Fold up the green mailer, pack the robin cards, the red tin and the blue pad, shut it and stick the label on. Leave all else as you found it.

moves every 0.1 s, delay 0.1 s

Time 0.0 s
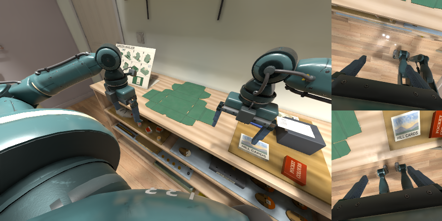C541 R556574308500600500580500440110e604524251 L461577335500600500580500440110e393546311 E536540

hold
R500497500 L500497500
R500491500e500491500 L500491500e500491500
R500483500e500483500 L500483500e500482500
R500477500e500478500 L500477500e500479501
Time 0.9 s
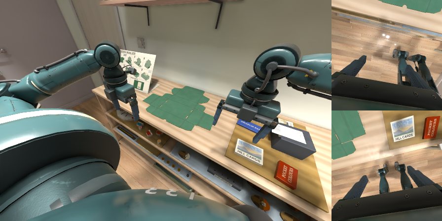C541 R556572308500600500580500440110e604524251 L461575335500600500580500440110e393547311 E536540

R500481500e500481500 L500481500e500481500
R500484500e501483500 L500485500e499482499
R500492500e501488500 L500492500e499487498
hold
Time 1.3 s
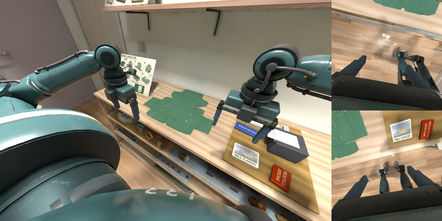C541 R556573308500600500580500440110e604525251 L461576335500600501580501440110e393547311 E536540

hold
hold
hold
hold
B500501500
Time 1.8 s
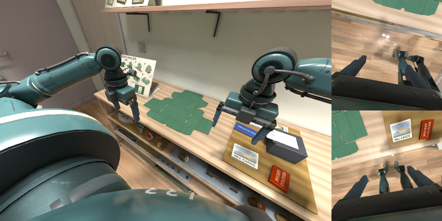C541 R556574308500600500580500440110e604524251 L461577335500600500580500440110e393546311 E536540

B501504500
B501508500
B501512500
B502516501
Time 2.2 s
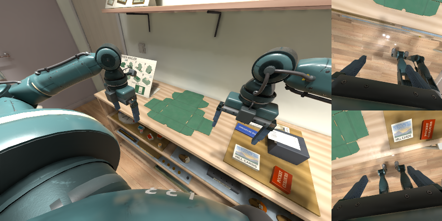C541 R556574308500600500580500440110e604524251 L461577335500600501580501440110e393546311 E536540

B503519501
B503522501
B503525500
B503528501
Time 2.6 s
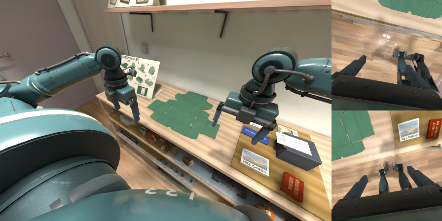C541 R556574308500600500580500440110e605524250 L461577335500600501580501440110e394546310 E536540

B503530501
B504532501
B505534501
B505536501
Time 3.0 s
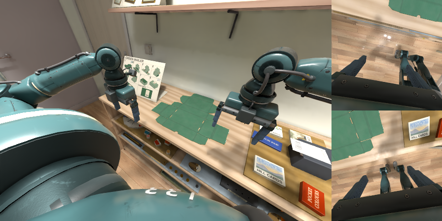C541 R556574308500600500580500440110e605524250 L461577335500600501580501440110e394546310 E536540

B504537501
B504538501
B505538501
B505538501
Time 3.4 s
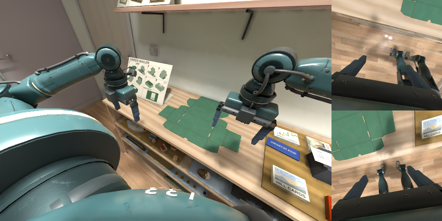C541 R556574308500600500580500440110e606524250 L461577335500600501580501440110e394546310 E536540

B505538501
B505537501
B504536501
B504535501
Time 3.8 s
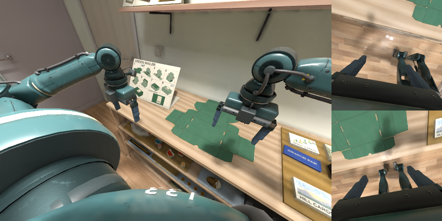C541 R556574308500600500580500440110e606524250 L461577335500600500580500440110e394546310 E536540

B504533501
B504531501
B504528501
B503525501
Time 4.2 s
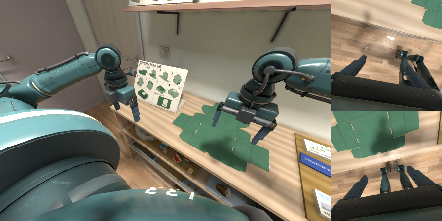C541 R556574308500600500580500440110e605524250 L461577335500600500580500440110e394546310 E536540

B503523500
B502520500
B502516501
B502512501
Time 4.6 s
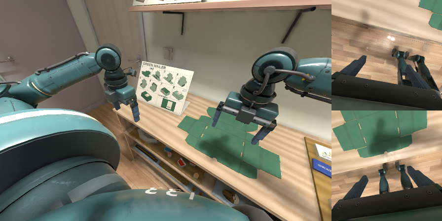C541 R556574308500600500580500440110e605524251 L461577335500600500580500440110e394546310 E536540

B501509500
B500505500
hold
hold
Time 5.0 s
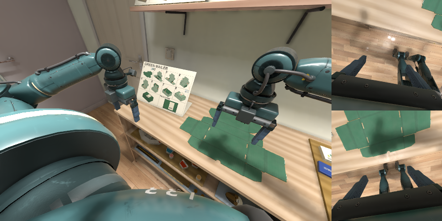C541 R556574308500600500580500440110e604524251 L461577335500600500580500440110e393546311 E536540

hold
hold
hold
E496501
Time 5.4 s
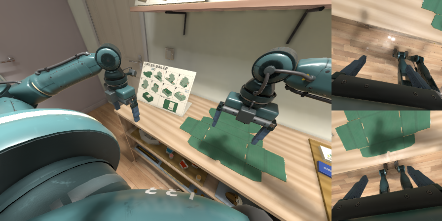C541 R556574308500600500580500440110e604524251 L461577335500600500580500440110e393546311 E536540

E477506
E446514
E414522
E393527
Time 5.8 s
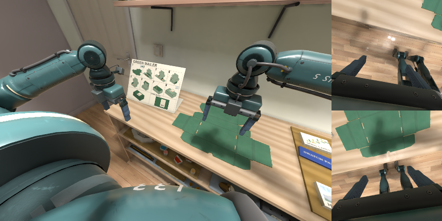C543 R545573315500600500587500451110e600523265 L447576330500600500587500451110e383545297 E529542

E390527
E408523
E440515
hold
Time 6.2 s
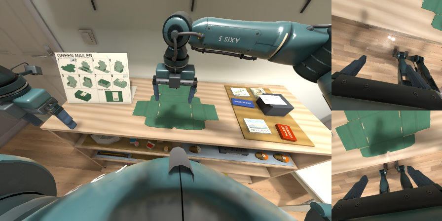C549 R501571328500600500600500496110e573521308 L408574296500600500600501496110e365543238 E502549

hold
hold
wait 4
R499500499
R496501497498502502500
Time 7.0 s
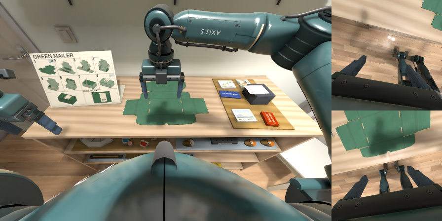C550 R497571328500600500600500500110e570521311 L405574293499600500600501500110e365543233 E499549

R492501494496504505500
R489501491494507507500e502501500
R485501487492509509500e503498499
R480500483490512512500e503502500
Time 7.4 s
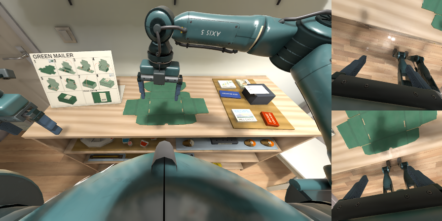C550 R494571325493600494600506494110e570522311 L405574293499600500600501500110e365543233 E499549

R476497481487515514500e505505500
R472494479483517515500e505506500
R469489478479520516500e505506500
R467484478476523516500e506506500
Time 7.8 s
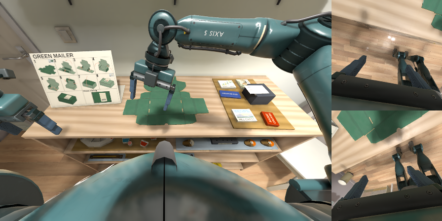C550 R484570317471594479593522470110e572523311 L405574293499600500600501500110e365543233 E499549

R466478481472526516500e507507500
R466472485468528516500e507508500
R467466491464531515500e509508499
R469461499459532514500e509510499
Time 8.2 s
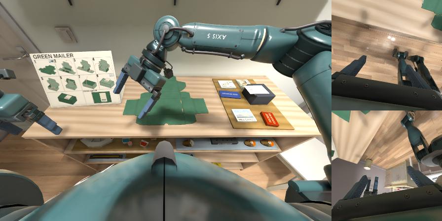C550 R467559309435566462562517424110e576527311 L405574293500600500600500500110e365543233 E499549

R472458508455533513500e509510499
R477458520451533512500e509510499
R483461531447534512500e508511499
R490468542444534511500e510511498
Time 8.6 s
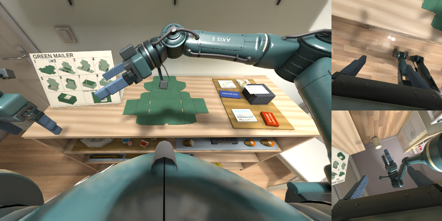C550 R456541314408524470519462410110e579531310 L405574293500600500600500500110e365543233 E499549

R498477551442533510500
R506488557440532510500
R514501561439533511500
R521516561438533510500
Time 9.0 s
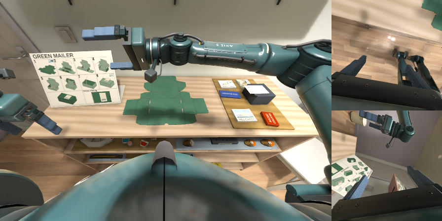C550 R455532334400500504498409460110e582533310 L405574293500600500600500500110e365543233 E499549

R528529556439532510500
R534542548440533510500
R538553537442534509500e508510497
R541560525445534507500e507507497
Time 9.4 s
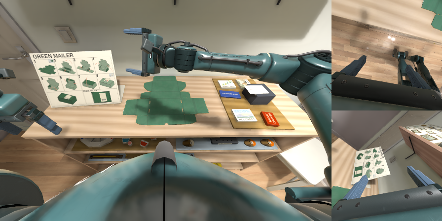C550 R467544358413511549516414548110e586538308 L405574293500600500600500500110e365543233 E499549

R543563512448534505500e506508497
R545564500451533503500e506506497
R545561489454532501500e506504497
R543556479458532499500e506505497
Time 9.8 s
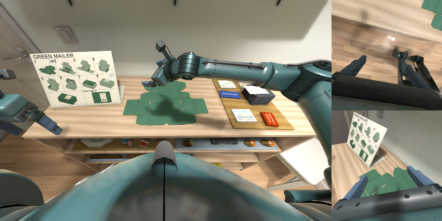C550 R486571364440551562556472578110e590542307 L405574293500600500600500500110e365543233 E499549

R541549471462530497500
R538542467466528495500
R535534465469525493500
R532527464473522492500
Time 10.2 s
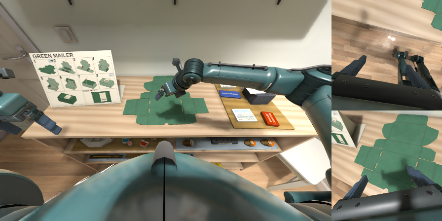C550 R505595351469587538589512544110e593545305 L405573293499600500600501500110e365543233 E499549

R528520466477519492500
R524514469480516492500
R520510473483513493500
R516507478487510494500
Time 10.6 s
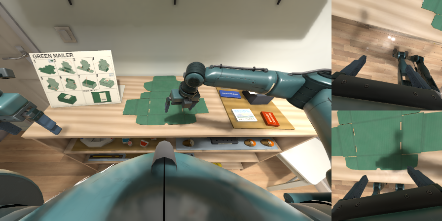C550 R517603336487598512598511514110e595546304 L405573293500600500600500500110e365543233 E499549

R513505483491508495500
R509503488494505496500
R504501494496502498500
hold
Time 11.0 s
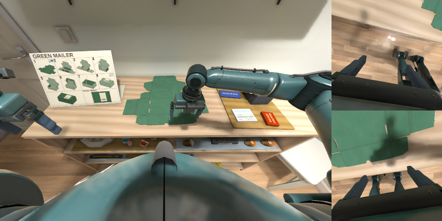C550 R522605329494600500600506503110e595547303 L405573293499600500600501500110e365543233 E499549

R499500500500500500500
hold
R500500500
hold
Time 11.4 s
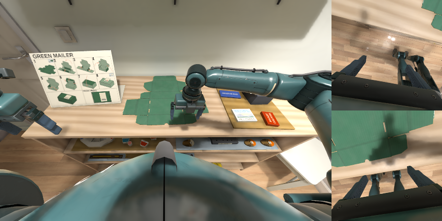C550 R522605329494600500600506502110e595547303 L405573293499600500600501500110e365543233 E499549

hold
L500501500500499499500
L499502501500498499500
L499504501500497498500
L499505502500497497500
L499506502500496497500e501507497
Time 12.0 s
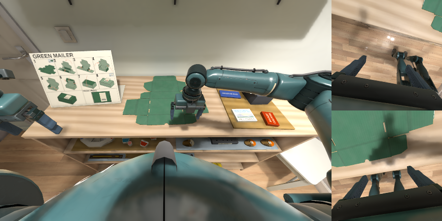C550 R522605329494600500600506502110e595547303 L405575293502600500600498503110e365544232 E499549

L499507503500495496500e501510497
L500508504500495495500e501511497
L501509504500495495500e502512500
L501510505500494494500e502514498
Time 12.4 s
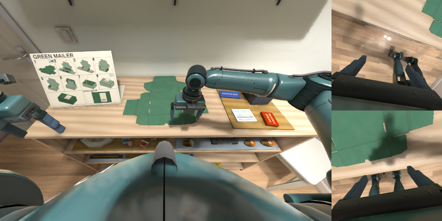C550 R522605329494600500600506502110e595547303 L404578294508600500599492511110e366549231 E499549

L503512506500494493500e503515500
L504514508499494493500e503516503
L506515509499494493500e503517503
L509515510500495492500e504518503
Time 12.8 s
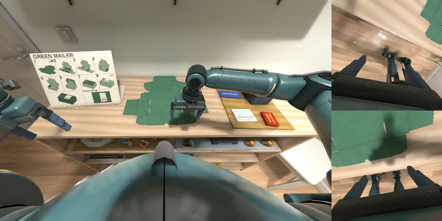C550 R522605329494600500600506502110e595547303 L405583297517599501597483519110e367554231 E499549

L512516511499495491500e505520506
L515516513499495491500e506521510
L518517515499497492500e506521512
L521516516499498492500e507521514
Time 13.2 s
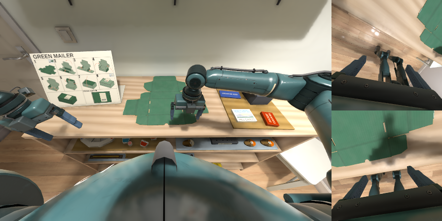C550 R522605329494600500600506502110e595547303 L411591302530595501591470528110e369564236 E499549

L524516516499498492500e509520518
L527515518498499492500e509519520
L530514518498501493500e510517524
L533513518499502494500e511514526
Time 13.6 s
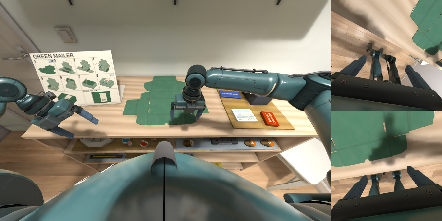C550 R522605329494600500600506502110e595547303 L421598310542591499587461531110e373572245 E499549

L535511518499503495500e511511528
L535510518499504496500e512508530
L536509517499504498500e512505531
L536507516499504500500e512501532
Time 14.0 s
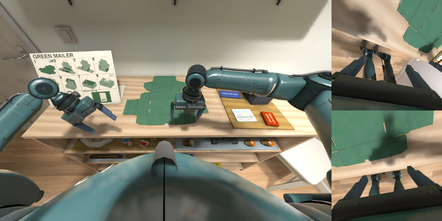C550 R522605329494600500600506502110e595547303 L434603317547588496585456528110e377576255 E499549

L535506515500505501500e513498533
L533506513500506502500e513495532
L531506512501506503500e513492531
L528505512501506504500e513490530
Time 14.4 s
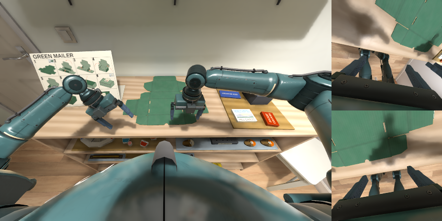C550 R522605329494600500600506502110e595547303 L451607324545589491588458521110e385574273 E499549

L524504511501505506500e513486530
L521504510502505507500e512484527
L517504510503505508500e512483525
L514504510503504508500e511482523
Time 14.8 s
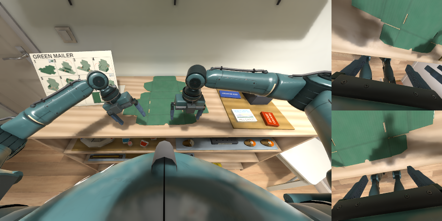C550 R522605329494600500600506502110e595547303 L461608328537592489592464514110e389570282 E499550

L510503510503503508500e510481520
L506503510504503508500e510481518
L504503510504503508500e509480516
L502502510504502508500e509482514
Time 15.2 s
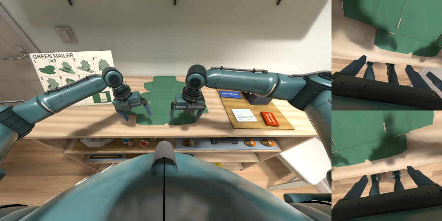C550 R522605329494600500600506502110e595547303 L465610333525596492597476507110e394561291 E499549

L500501509504502508500e509484512
L499501508503502507500e507484510
L498500508503501506500e506485508
L497500507503500505500e505488506
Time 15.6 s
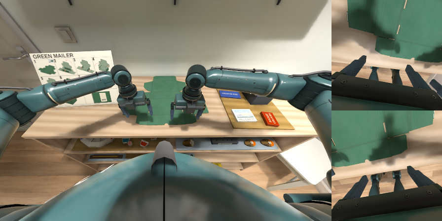C550 R522605329494600500600506502110e595547303 L466610338512599497599488503110e398552298 E499549

L497500506502500504500e503491504
L498500505501501503500e502493503
L499500503501501502500e503495503
L499500501501500501500
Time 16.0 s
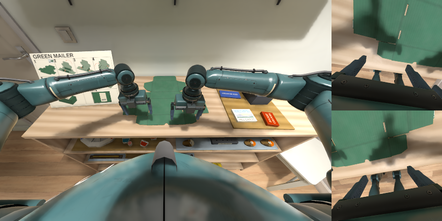C550 R522605329494600500600506502110e595547303 L465610340507600500600493502110e400549299 E499549

hold
hold
hold
R510511510500500500460 L501513502500500500460
